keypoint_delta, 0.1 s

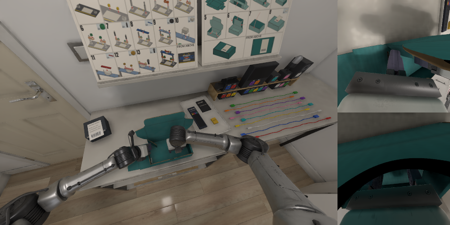R 40 656 219, 0 100 0, 97 0 25, 59. L -114 643 219, 47 72 51, 86 -51 -6, 0. Base. Head -14 54. Camera 670, 0 81 59, 100 0 0

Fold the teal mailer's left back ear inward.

R501511500500500500500500500 L508500511500500500500500500 B500500500
